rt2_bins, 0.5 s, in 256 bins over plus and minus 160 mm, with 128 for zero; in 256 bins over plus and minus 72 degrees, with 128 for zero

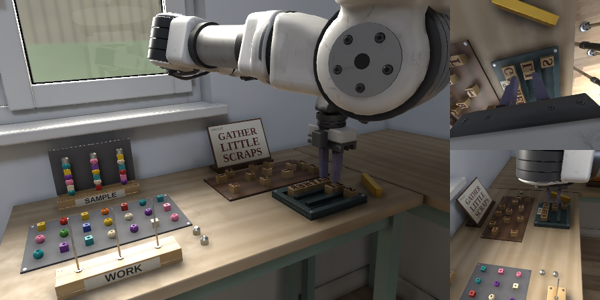R 466 -360 48, 1 0 -100, -94 35 -1, 30. Base. Camera 129 339 336, 67 -69 -27, -72 -69 -6

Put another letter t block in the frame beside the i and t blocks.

0 180 77 133 128 128 124 172 128 128 128
